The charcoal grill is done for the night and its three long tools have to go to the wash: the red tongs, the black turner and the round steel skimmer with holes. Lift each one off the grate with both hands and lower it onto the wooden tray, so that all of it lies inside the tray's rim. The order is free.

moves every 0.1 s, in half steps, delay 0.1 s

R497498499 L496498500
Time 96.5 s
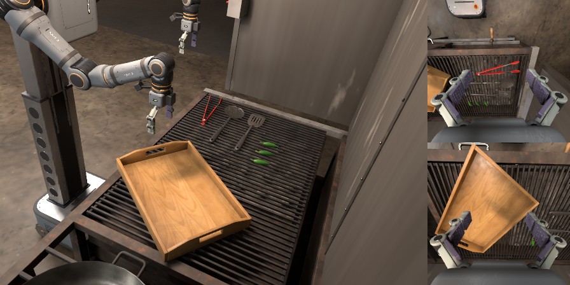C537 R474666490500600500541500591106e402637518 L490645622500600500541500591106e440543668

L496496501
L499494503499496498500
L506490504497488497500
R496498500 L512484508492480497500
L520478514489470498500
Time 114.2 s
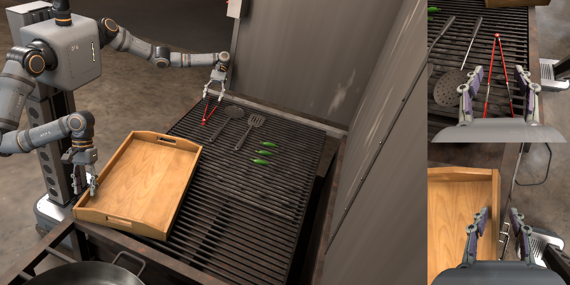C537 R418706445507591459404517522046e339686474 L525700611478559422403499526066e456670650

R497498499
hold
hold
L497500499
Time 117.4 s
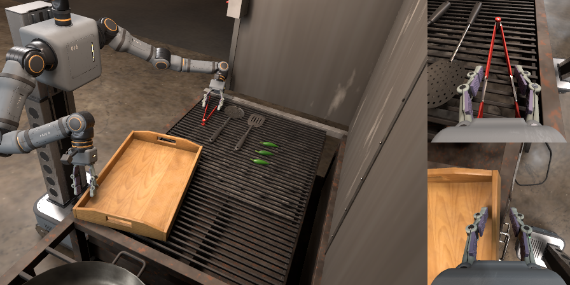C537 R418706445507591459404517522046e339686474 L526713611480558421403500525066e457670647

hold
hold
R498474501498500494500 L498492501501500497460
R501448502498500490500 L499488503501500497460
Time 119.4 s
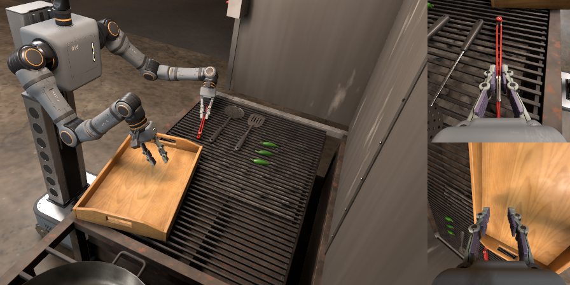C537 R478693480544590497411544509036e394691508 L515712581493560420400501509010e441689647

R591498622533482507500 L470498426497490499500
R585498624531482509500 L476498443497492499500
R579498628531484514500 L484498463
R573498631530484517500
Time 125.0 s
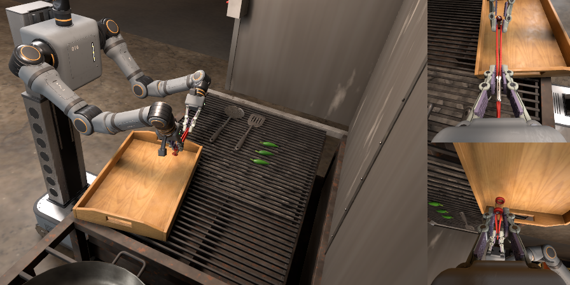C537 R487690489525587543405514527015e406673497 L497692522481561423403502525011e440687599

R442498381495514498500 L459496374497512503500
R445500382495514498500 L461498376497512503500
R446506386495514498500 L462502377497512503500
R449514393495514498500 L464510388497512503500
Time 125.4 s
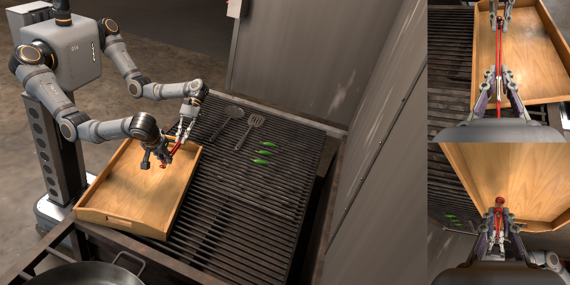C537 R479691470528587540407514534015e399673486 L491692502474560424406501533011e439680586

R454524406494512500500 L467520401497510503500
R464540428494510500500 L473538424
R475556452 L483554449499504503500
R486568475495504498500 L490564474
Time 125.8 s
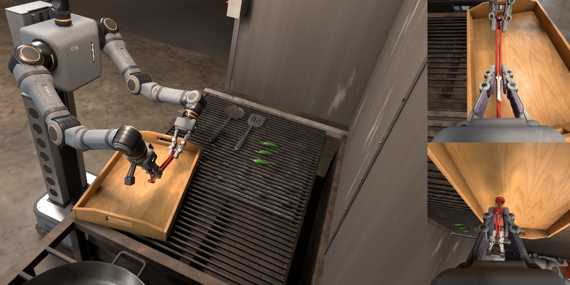C537 R473696456530588538409514539015e393673480 L487698488470559425408501539011e440672580

R493568492 L496564491
R496560500 L497556499
R497548503 L499542503499496503523
R497530503 L499524503
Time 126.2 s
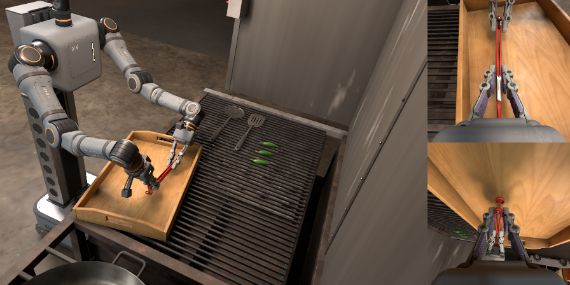C537 R472706455530588537410514540015e391676481 L486708486469559425408501540011e440671580

L500510504
L498502505
L496500506500500500500
hold
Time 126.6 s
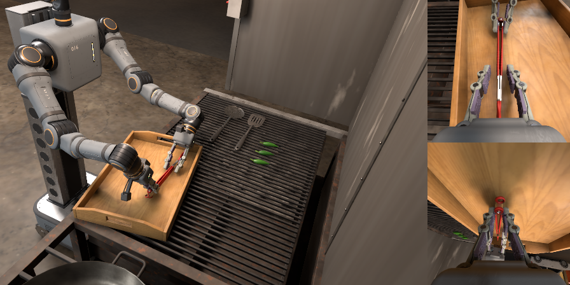C537 R472708455532588536410516540014e389677481 L486710486469558425408501538034e440672581

hold
hold
hold
hold
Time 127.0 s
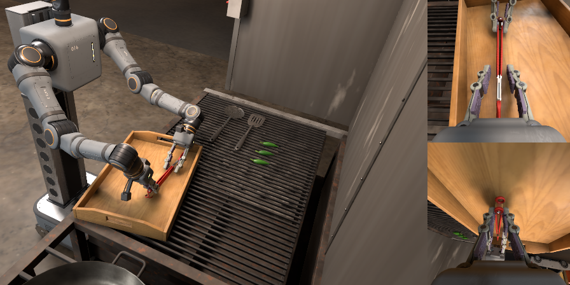C537 R472708455532588536410516540014e390677481 L486710486469558425408501538034e440672581

L498496505
L498496507
hold
hold
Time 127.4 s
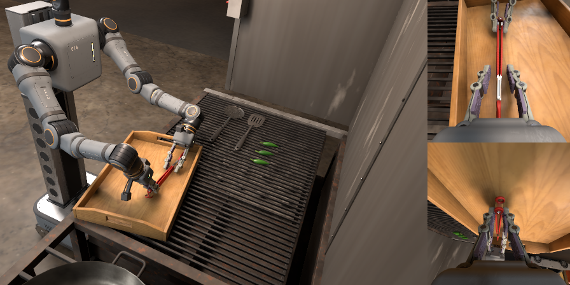C537 R472708455532588536410516540014e390677481 L486710486469559425408501538034e440672581

hold
L498472505
L500448506
L507428512500498500500
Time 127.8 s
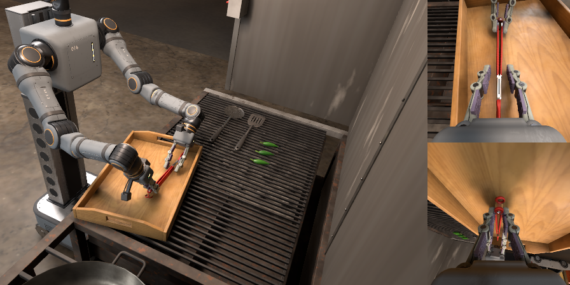C537 R472708455532588536410516540014e390677481 L487707486469559425408501538034e440672581

R496500501 L519424521500498500503
R486500490500504500500 L541438540502496499500
R470502473500510500500 L561454560501494497505
R452502452501518502500 L580472581503490497500
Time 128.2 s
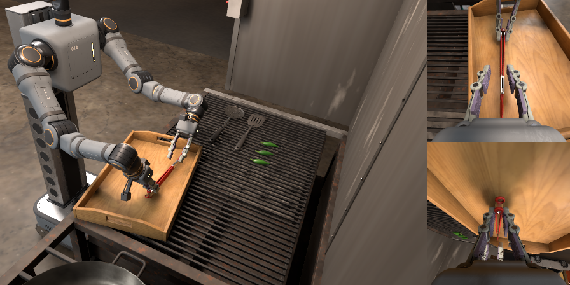C537 R471708454532588536410516541014e388678480 L492697491471559425407501536039e443671582

R440502437499524503500 L589484593503488497500
R432502427499526503500 L594492601503488497500
R431502426498526501500 L594496606503488497504
R436502432498524501500 L591498611503488497500
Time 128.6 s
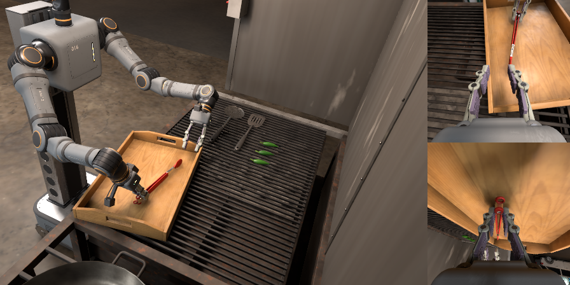C537 R461708443537587532416516553014e379679475 L507695506477561424405502530043e450670590

R441502441498522501500 L587500617503488497500
R452502452499518503500 L584500620503488497500
R462502461497514503522 L580502621503486497503
R476502475497510503500 L575504624505486496500
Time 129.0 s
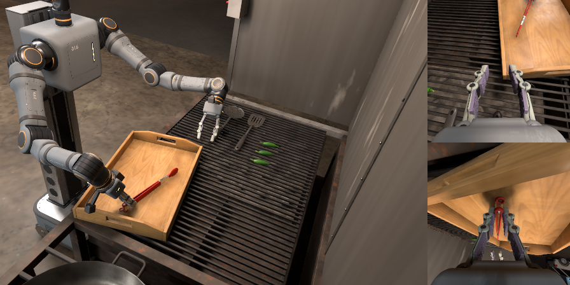C537 R454708435540587528422516561014e371678471 L521695524483562424403503524046e456668600

L571506625505486496500
R492502495 L566508629505488496500
L560510631504488499500
R496496501 L556512635504488499500
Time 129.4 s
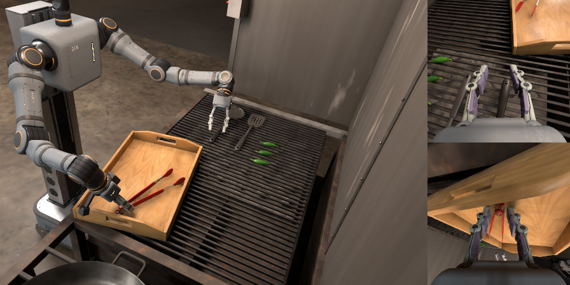C537 R452709433540588527424515563036e369678470 L532697544490565424402505517046e460667611

L551512635503486497500
L545514637505486496500
L541516636505486496500
L535518637505488496500
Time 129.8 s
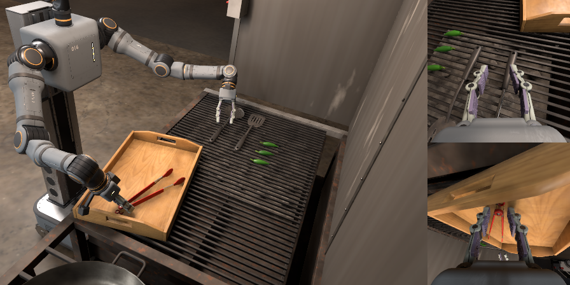C537 R452709433539588526424515563037e369678470 L540699565496566425401506510046e462666621

L528518631504488499500
L521516618504490499500
L517514601504490499500
L511510579504492499500
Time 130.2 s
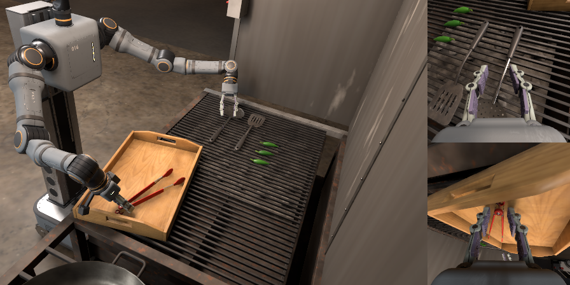C537 R452708433539588526424515563037e369678470 L545702584501568426400507504046e463665631

L506508560
L502504538502496499500
hold
L497498510
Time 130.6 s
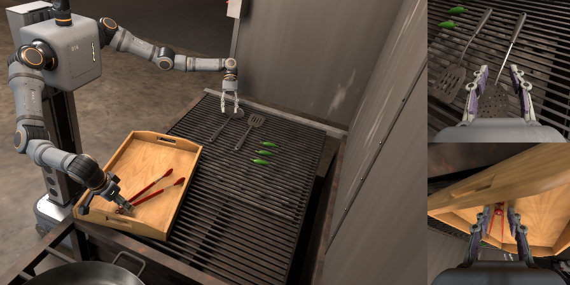C537 R452708433539588526424515563037e369678470 L546704592503568427400507502046e463664634

hold
hold
hold
hold
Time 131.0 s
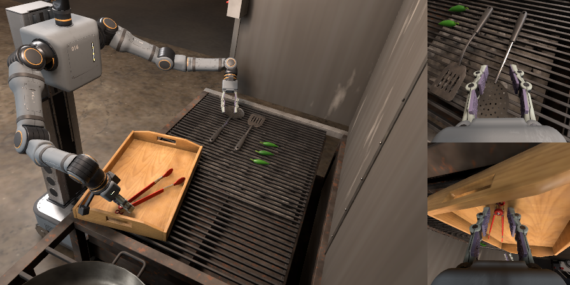C537 R452708433539588526424515563037e369678470 L546704592504568427400507501046e462664634

hold
R499498503 L495498498
hold
hold
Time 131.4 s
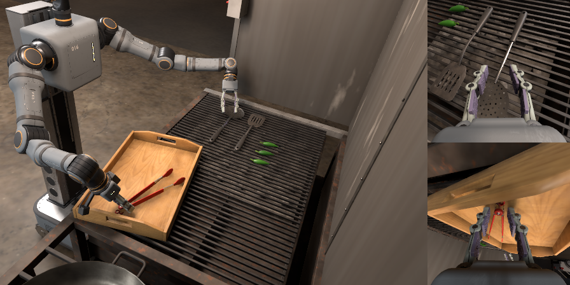C537 R452708433539588526424515563037e369678470 L546704592504569427400507502046e462664634

R499498503 L496498500
L496498500
hold
hold
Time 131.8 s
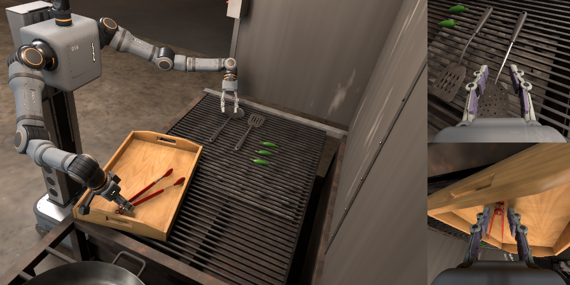C537 R452708433539588526424515563037e369678470 L546704592504569427400507501046e462664634

R498476501 L496518500
R499450503 L497536499
R504428505 L497546499
R511420513500498500500 L497542499499500498460
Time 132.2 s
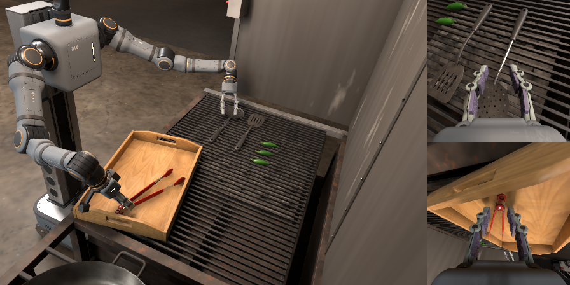C537 R453703434539588526424515563037e370676469 L546708592504568427400507502046e463664633

R530432527500494500500 L496528500499500498460
R550450543500492500500 L496514501500500500460
R574472564500488500500 L496504501500500500460
R587486578501486502500
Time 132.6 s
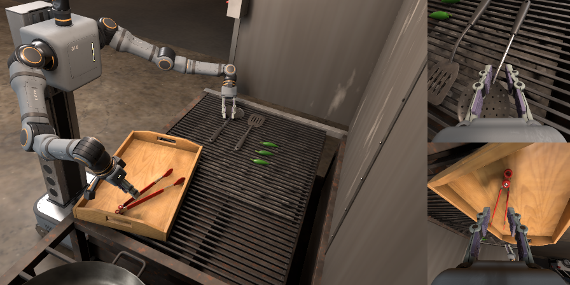C537 R459694439538588528422515560037e378674471 L546712592504568427400507502015e463663632

R595494592501484502500
R598496600501484502500
R595498605498484501500
R591498609498484501500
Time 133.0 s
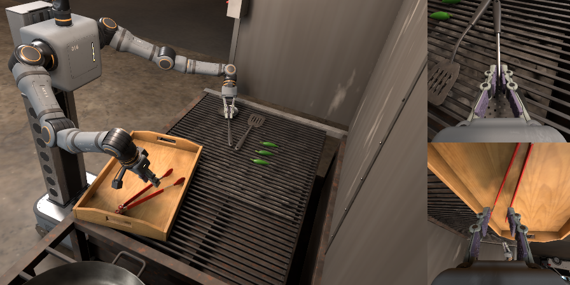C537 R475694454535588531416514553037e393672480 L547712591504568427400507502008e463663632

R586498613498484501500
R583498616500484500500 L492500501
R577496618500484500500 L475500503500502500500
R574498622500484500500 L452500503500504500500
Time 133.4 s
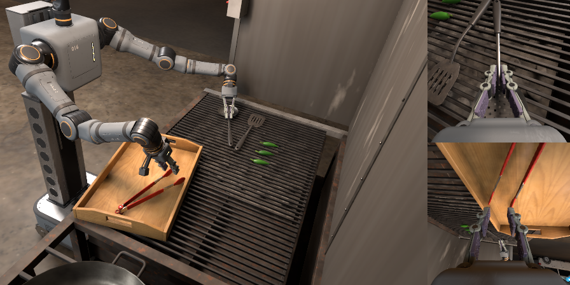C537 R489694471531589534412513545037e404670490 L546712592504568427400508502008e462664633

R567498625498484501500 L424500503500508500500
R561496627498484501500 L403500498501514502500
R557498628498484501500 L393500489501518502500
R553498629500484500500 L393500478501520502500
